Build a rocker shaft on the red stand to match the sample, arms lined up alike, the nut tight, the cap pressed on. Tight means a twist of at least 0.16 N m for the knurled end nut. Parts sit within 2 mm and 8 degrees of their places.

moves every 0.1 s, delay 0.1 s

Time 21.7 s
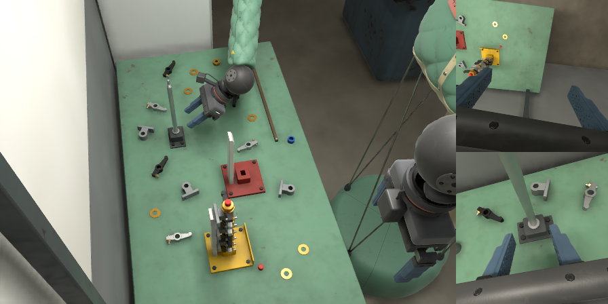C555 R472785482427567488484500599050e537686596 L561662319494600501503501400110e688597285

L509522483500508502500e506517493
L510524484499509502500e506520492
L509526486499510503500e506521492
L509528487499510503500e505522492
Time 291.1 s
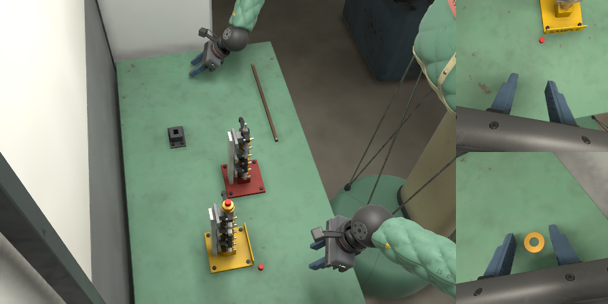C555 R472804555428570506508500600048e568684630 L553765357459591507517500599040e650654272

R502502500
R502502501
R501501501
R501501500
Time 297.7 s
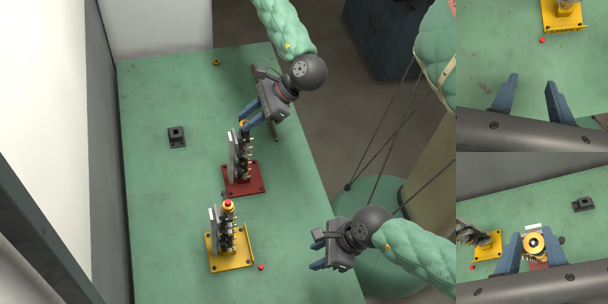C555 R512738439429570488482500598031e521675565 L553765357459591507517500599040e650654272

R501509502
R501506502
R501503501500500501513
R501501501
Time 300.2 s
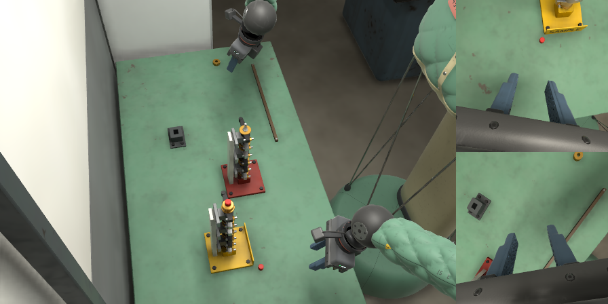C555 R508752512477595519565500576044e554673620 L553765357459591507517500599040e650654272

R486520557492535493500
R486521556491534494500
R487524556491534495500
R487526555491534497500
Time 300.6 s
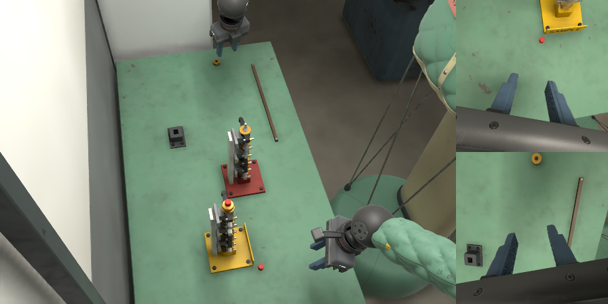C555 R503760532493599515591500541044e564673629 L553765357459591507517500599040e650654272

R488529552491533498500
R488534550492532500500e521503514
R488539546493530501500e515505509
R490544540495527501500e509510504
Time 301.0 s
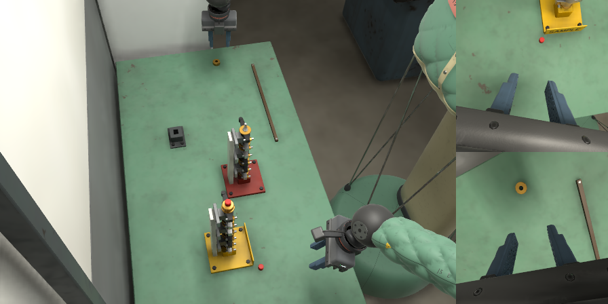C555 R497774553500600504600500494044e577674638 L553765357459591507517500599040e650654272

R493547533497523501500e502513499
R495546522499515501500
R497540513500506501500
R500531506
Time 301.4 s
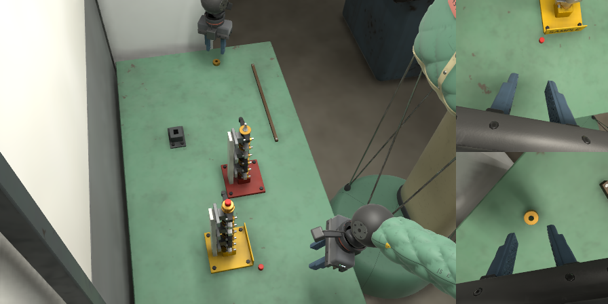C555 R494795566500600500594500466044e579680639 L553765357459591507517500599040e650654272

R501523503500500500500
R500510500
hold
R501498499
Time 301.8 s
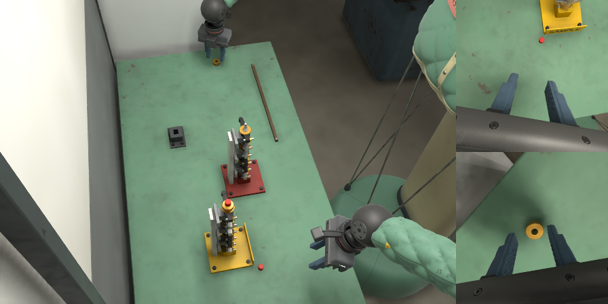C555 R494802567500600500594500466044e578683637 L553765357459591507517500599040e650654272

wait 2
R501499500
hold
R501499499
hold
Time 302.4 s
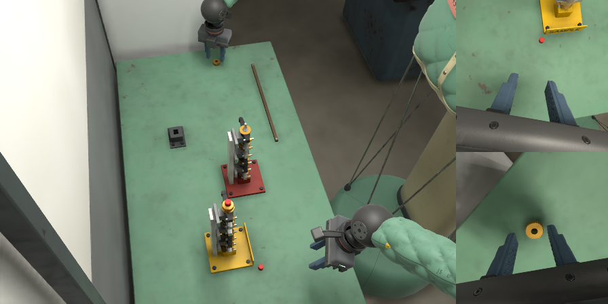C555 R494802567500600500594500466044e578683637 L553765357459591507517500599040e650654272

hold
hold
R503502499
R504506499
R503509500
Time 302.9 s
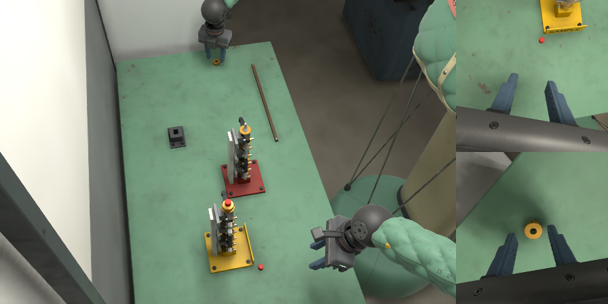C555 R495803566500600500594500466044e578683637 L553765357459591507517500599040e650654272

R501509500
R501507500
R501504500
R501501500
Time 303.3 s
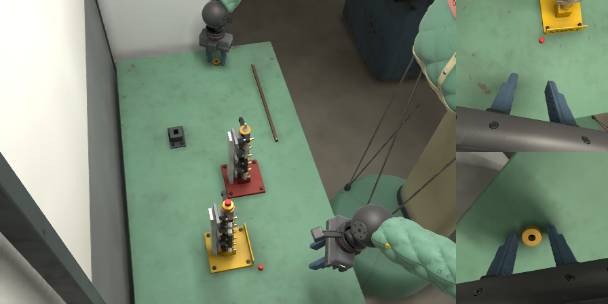C555 R495807567500600500594500466044e577685636 L553765357459591507517500599040e650654272

hold
R501499499500500500460
R501499499500500500460
R501498500500500500460
R501498500500500501473
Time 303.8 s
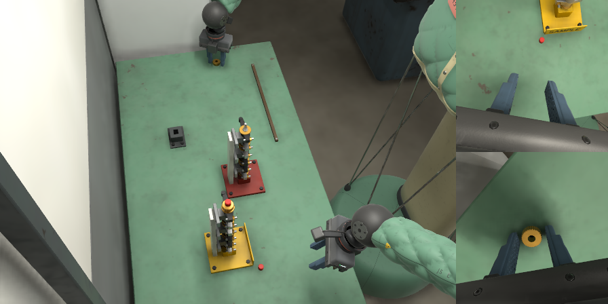C555 R495807566500600500594500466028e577685636 L553765357459591507517500599040e650654272

hold
hold
hold
hold
hold
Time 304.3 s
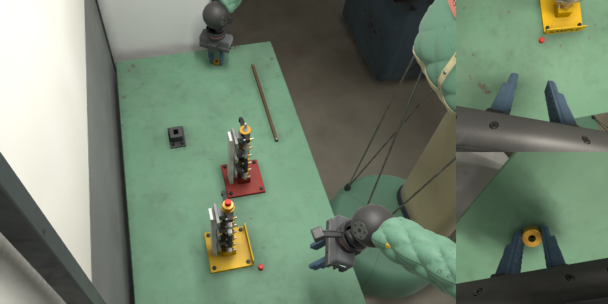C555 R495807566500600500594500466027e577685636 L553765357459591507517500599040e650654272

R501489500
R501480500
R502472497500495500500e499489502
R506470491500488499500
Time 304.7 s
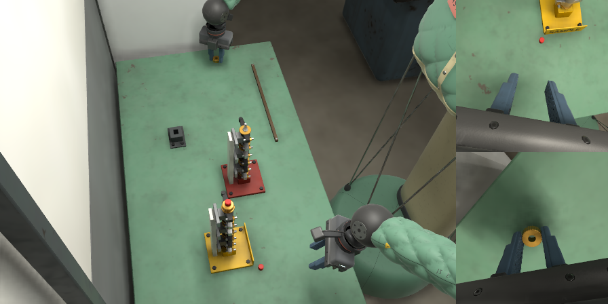C555 R495802566499600500594501467027e578684637 L553765357459591507517500599040e650654272

R511462478500478500500
R516458464500470500500
R518456455500464500500
R518458452500463499500
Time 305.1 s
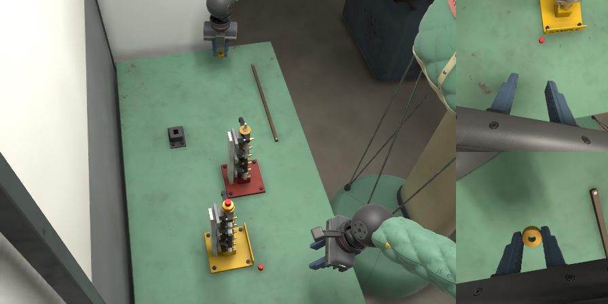C555 R499787555499600500600501501027e579678639 L553765357459591507517500599040e650654272

R518461449500462499500e479495487
R517462446500462500500e475495484
R515465447500462500500
R514466446500462500500
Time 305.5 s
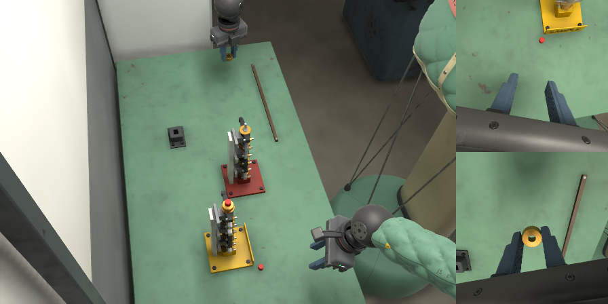C555 R506771534499600500584500554027e573676635 L553765357459591507517500599040e650654272

R513468445500462500500
R512469444500462500500e463498469
R511470444500461499500e461497465
R510471442500461499500e459495461
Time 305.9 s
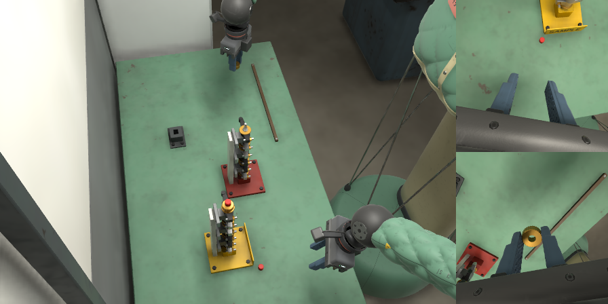C555 R511757508500600500537500593027e557674623 L553765357459591507517500599040e650654272

R510472440500460500500
R508474441500461500500
R508474439499461500500
R506476441499463500500e463494448
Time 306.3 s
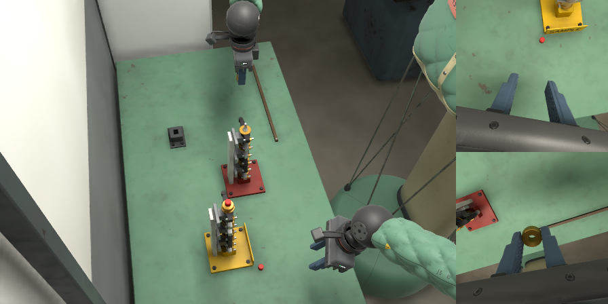C555 R514746483500600500480500598027e540672605 L553765357459591507517500599040e650654272

R505478439499463500500e463491442
R504479439500464500500
R504481438500464500500
R502483439500464500500
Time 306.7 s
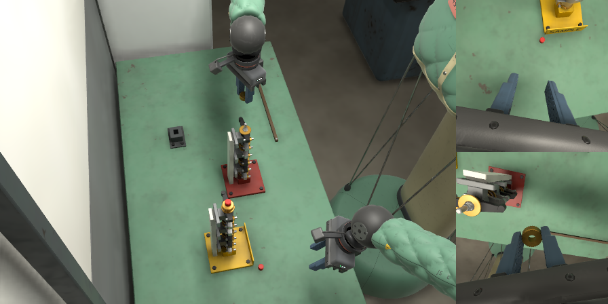C555 R515738456500600501433500574027e526668581 L553765357459591507517500599040e650654272

R501489450499469500500
R500494462499475500500
R500498481499484500500
R500500493499491500500
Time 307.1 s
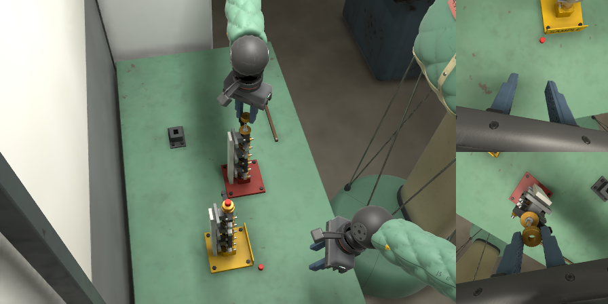C555 R515735439500600501411500545027e520668565 L553766357459591507517500599040e650654272

Re498499493
hold
hold
hold
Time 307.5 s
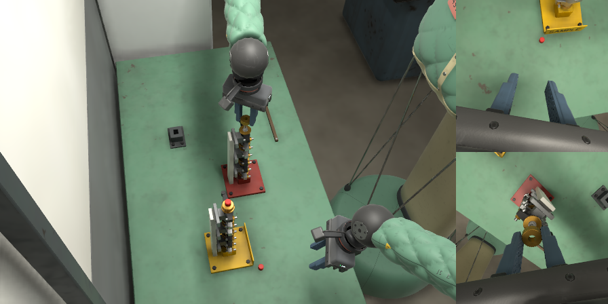C555 R515736439500600500409500542027e519667565 L553765357459591507517500599040e650654272

hold
hold
R501498503
hold
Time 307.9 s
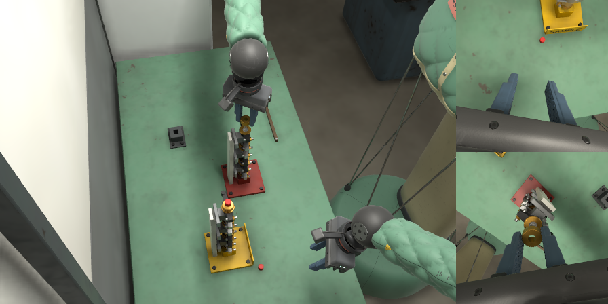C555 R515736439500600500409500542027e520667565 L553765357459591507517500599040e650654272

hold
hold
hold
R501500501
R501502502
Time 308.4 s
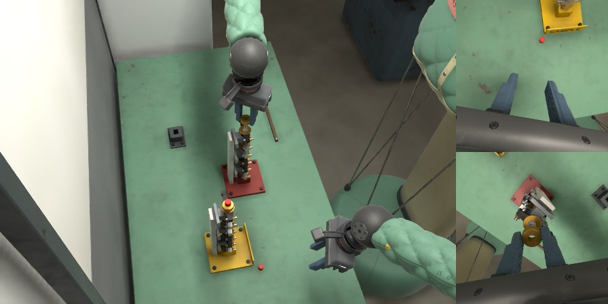C555 R515736439500600500409500542027e520667565 L553765357459591507517500599040e650654272

R501503502
R501503501
R501504501
R501504501
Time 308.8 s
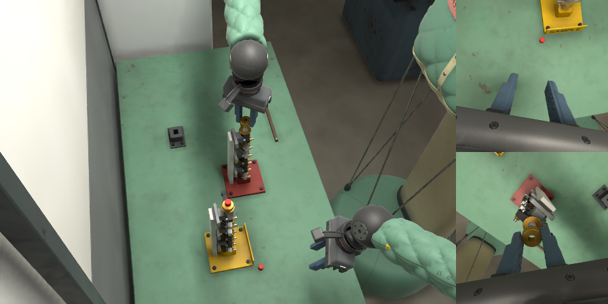C555 R515738439500600500409501542027e520668565 L553765357459591507517500599040e650654272

R501504502
R501504501
R500504501
R500504501
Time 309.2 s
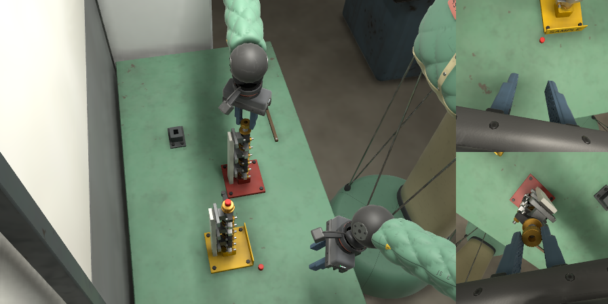C555 R515740439500600500409500542027e520669565 L553765357459591507517500599040e650654272

R501504502
R501504502
R501503501
hold
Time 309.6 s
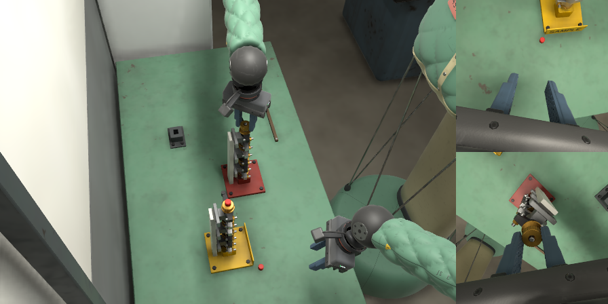C555 R515742439500600500409500542027e520670565 L553765357459591507517500599040e650654272

R501498501
hold
hold
hold
hold
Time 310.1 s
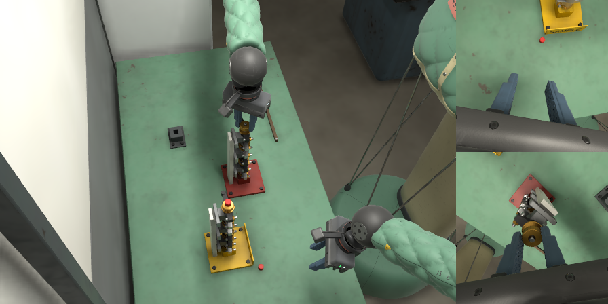C555 R515742439500600500409500542027e520670565 L553765357459591507517500599040e650654272

hold
R501499501500513501500
R501499501500528501500
R501499502500543500500
R501499502500551500500e500509496
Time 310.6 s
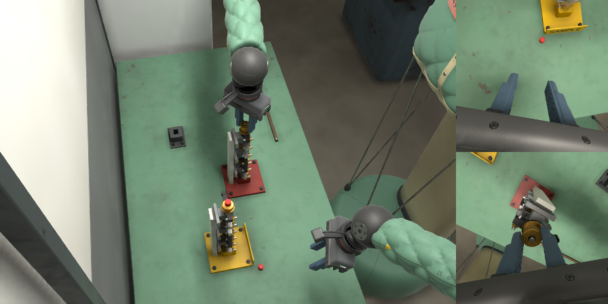C555 R515742439500600500430500571027e520672565 L553765357459591507517500599040e650654272

R501499501500555500500
R501499501500557500500
R501499501500557500500
R501499502500557500500
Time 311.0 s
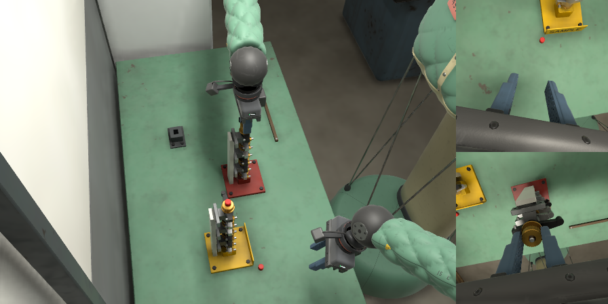C555 R515742439500600500503500600027e521677565 L553765357459591507517500599040e651655272

R501499501500557500500e501511496
R501499501500557500500
R501499501500557500500
R501499502500557500500
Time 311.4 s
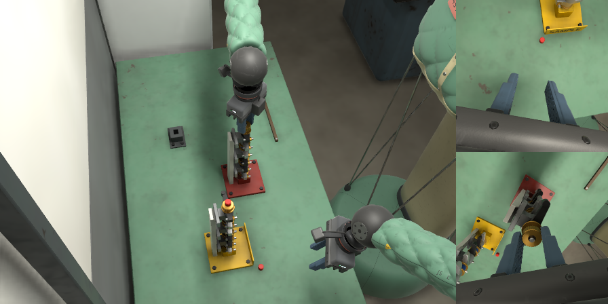C555 R515742439500600500568500574027e522680565 L553765357459591507517500599040e650654272

R501499501500549500500e501511495
R501499501500535500500
R501499501500524500500
R501499502500519500500
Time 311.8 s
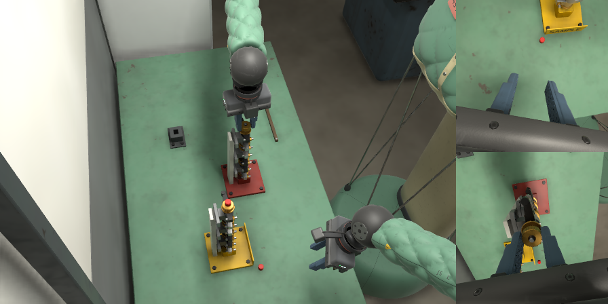C555 R515742439500600500598500521027e522684566 L553765357459591507517500599040e650654272

R501499502500518500500
R501499501500519500500
R501499501501525500500
R501499501501538500500e500508495
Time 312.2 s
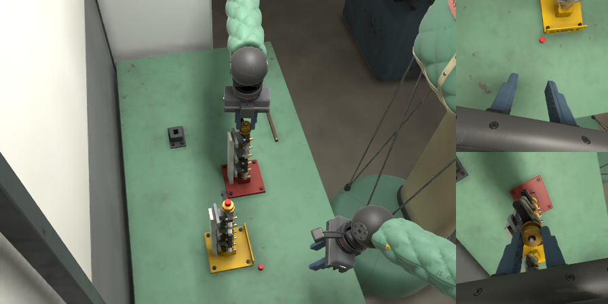C555 R515742439500600500599500487027e523687565 L553765357459591507517500599040e650654272

R501499502500551500500
R501499502500556500500
R501499502500556500500e503515495
R501499501500557500500
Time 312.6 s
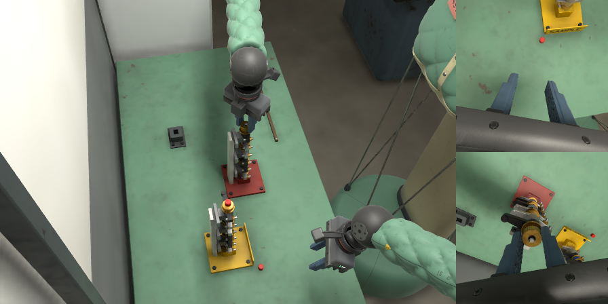C555 R515742439500600500571500429027e524691566 L553765357459591507517500599040e650654272

R501499501500557500500
R501499501500557500500e503515493
R501499501500558500500
R501499501500558500500
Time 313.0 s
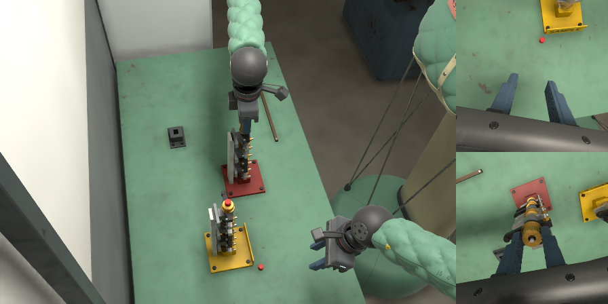C555 R515742439500600500485500401027e526698565 L553765357459591507517500599040e650654272

R501499501500558500500
R501499501500558500500e505518493
R501499501500559500500
R501499501500551500500
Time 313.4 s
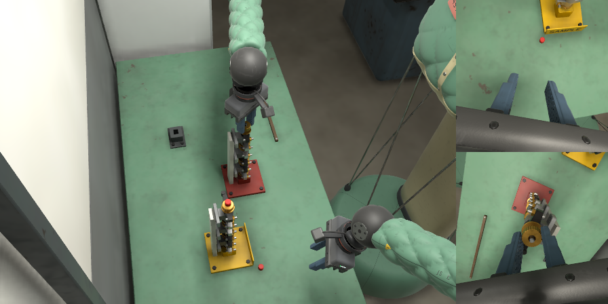C555 R515742439500600500417500444027e529706564 L553765357459591507517500599040e650654272

R501499502500540501500
R501499502500523500500
R501499502500509500500
R501499501
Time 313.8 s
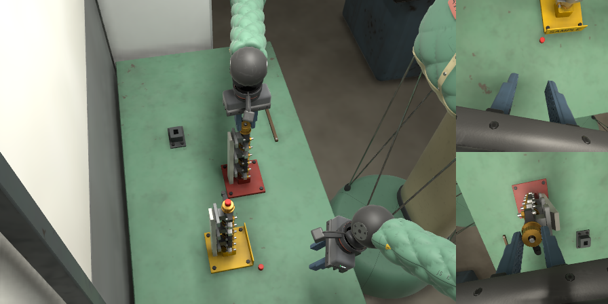C555 R515742439500600500402500479027e531710563 L553765357459591507517500599040e650654272

Re497497496
hold
hold
R501499502500486500510
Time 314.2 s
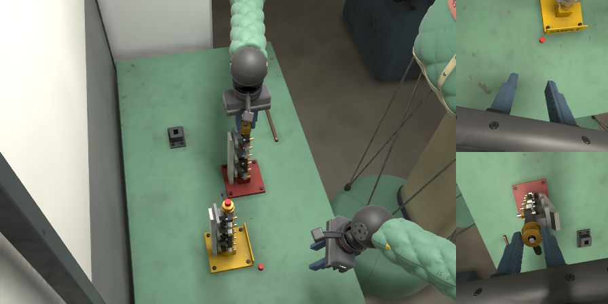C555 R515742439500600500402500479027e530709563 L553765357459591507517500599040e650654272

R501498502500471500500
R501498501500456500500
R501499501500448500500e493483499
R501499501500443500500
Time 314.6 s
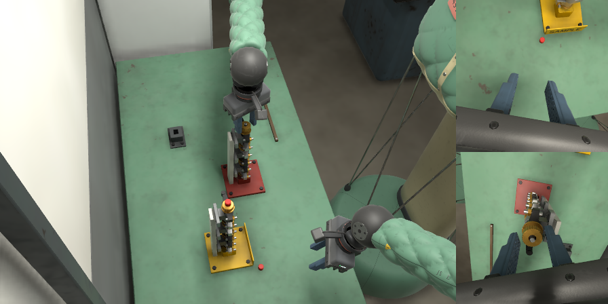C555 R515742439500600500428500431037e528704564 L553765357459591507517500599040e650654272

R501498501500441500500
R501498501500441500500e493482498
R501498501500442500500
R501498501500442500500
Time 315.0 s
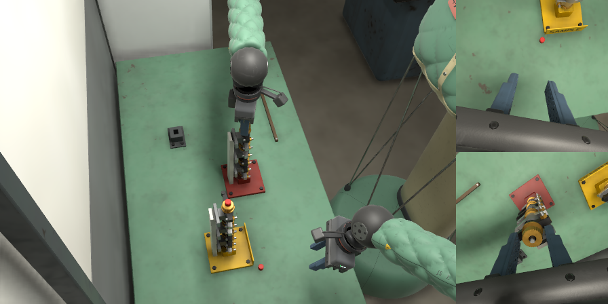C555 R515742439500600500504500400037e526696565 L553765357459591507517500599040e650654272

R501499501500442500500e494485498
R500498501500443500500
R501499502500441500500
R501498502500442499500
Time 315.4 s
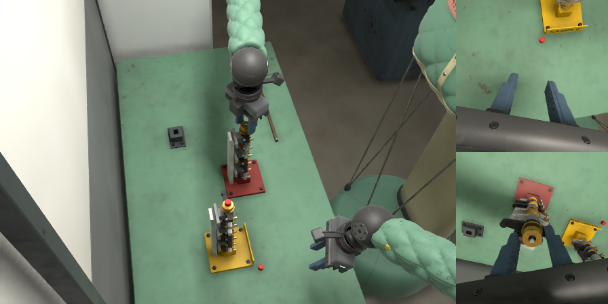C555 R515742439500600500570500428037e524691565 L553765357459591507517500599040e650654272

R501498502500441500500e496487497
R501498501500442500500
R501499501500441500500
R501499501500442500500e495486495
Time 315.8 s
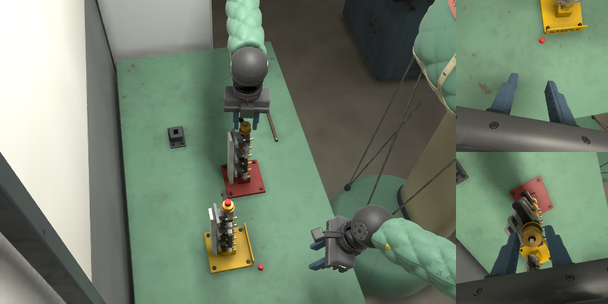C555 R515742439500600500600500504037e523686565 L553765357459591507517500599040e650654272

R501498501500441500500
R501498501500441500500
R501498501500441500500
R501499502500442500500e497490496
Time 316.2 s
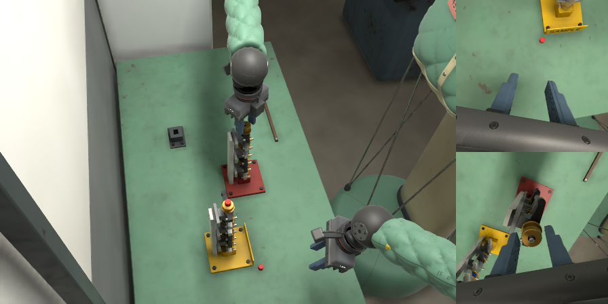C555 R515742439500600500563500578037e522680565 L553765357459591507517500599040e651654272

R501499502500442500500
R500498501500442500500
R501499501500441500500e497490495
R501498501500441500500
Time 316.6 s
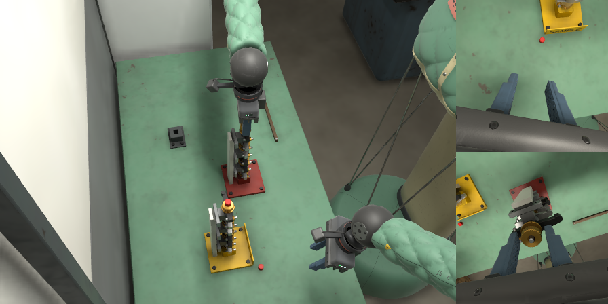C555 R515742439500600500484500599037e521676565 L553765357459591507517500599040e650654272

R501498501500443500500
R501499501500442500500
R501498501499450500500
R501498502500459500492e498494496
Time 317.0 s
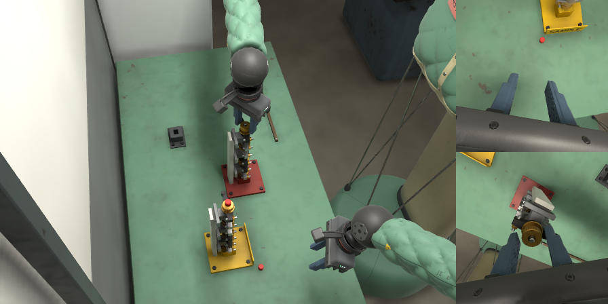C555 R515742439500600500413500549037e520671565 L553765357459591507517500599040e650654272

R501499502500486500500
R501499501500515500500
R501499501500539500492
R501499501500552500492e500509497
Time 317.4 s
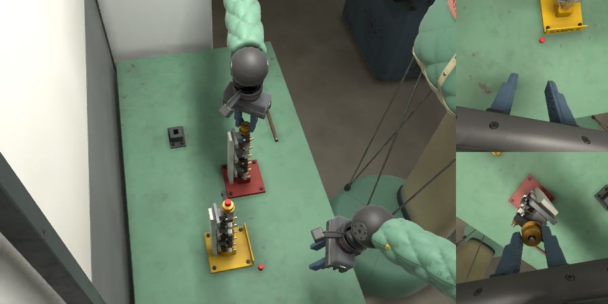C555 R515742439500600500413500549028e520670565 L553765357459591507517500599040e650654272

R501499501499558500500
R501499501499559500500
R501499501500559500492
R501499501500557500500e501511497
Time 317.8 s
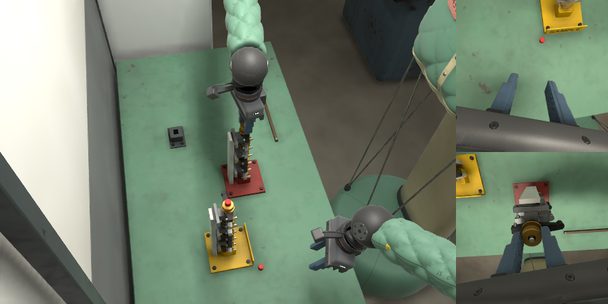C555 R515742439500600500477500597027e521674565 L553765357459591507517500599040e650654272

R501499501500558500500
R501499502500557500500
R501499501500558500500e501513496
R500499501500559500500
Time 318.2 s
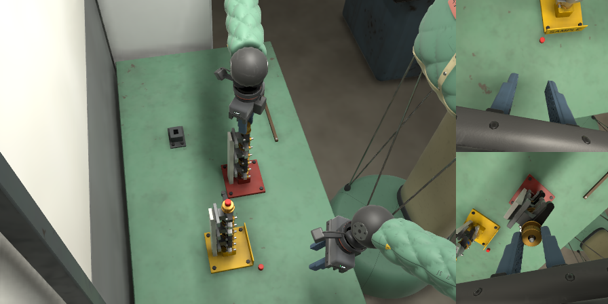C555 R515742439500600500565500576027e522680565 L553765357459591507517500599040e650654272

R501499501500558500500
R501499502500559500500e502514497
R501499502500559501500
R501499502500559500500
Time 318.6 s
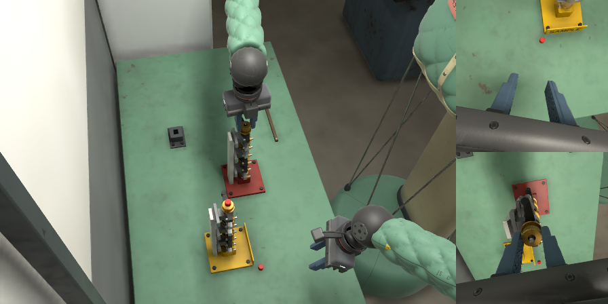C555 R515742439500600500600500503027e523685566 L553765357459591507517500599040e650654272

R501499501500559500500e502514494
R501499501500558500500
R501499501500558500500
R501499501500557500500
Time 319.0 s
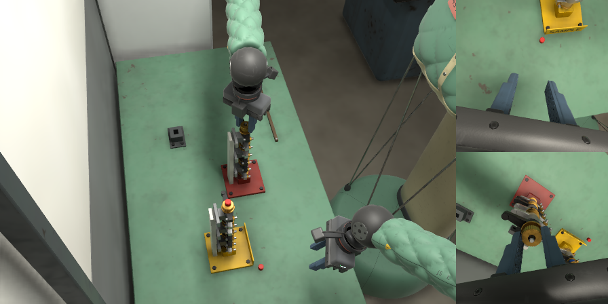C555 R515742439500600500570500428027e524691565 L553765357459591507517500599040e650654272

R501499501500559500500e503516494
R501499501500559501500
R501499502500559500500
R501499502500558500500e504517494
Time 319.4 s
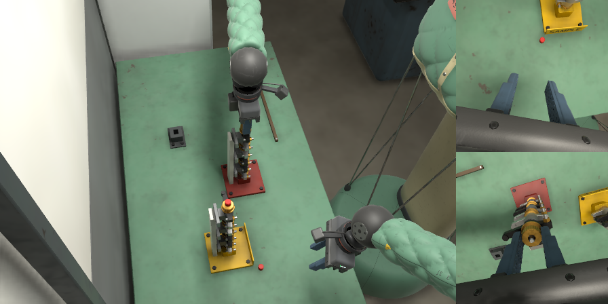C555 R515743439500600500493500400027e526698565 L553765357459591507517500599040e650654272

R501499501500559500500
R501499501501558500500
R502499501500558500500
R502499501500553500500e505516493
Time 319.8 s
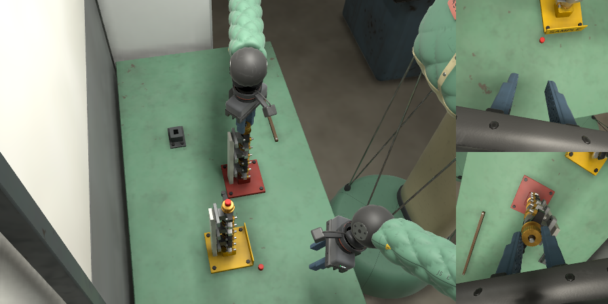C555 R515743439500600500421500439027e529705564 L553765357459591507517500599040e650654272

R501499501500543500500
R501499501500528500500
R501499501500513500500
hold
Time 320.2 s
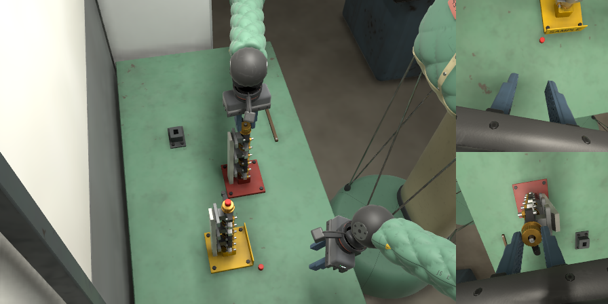C555 R515743439500600500403500477027e530709563 L553765357459591507517500599040e650654272

hold
R501499502500498500510
R501499502500486500500
R501498501500472500500
